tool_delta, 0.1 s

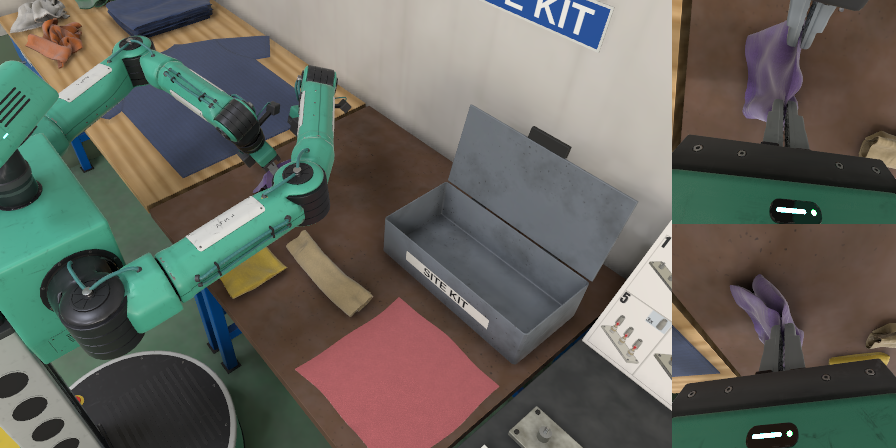R -106 907 1130, -25 96 -11, 61 7 -79, 3. L -175 904 1080, 28 91 30, 62 7 -78, 4. Base. Camera 1012, -1 71 70, 100 2 0

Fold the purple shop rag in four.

R506523507504500499502 L499524509505500502496 B500500500
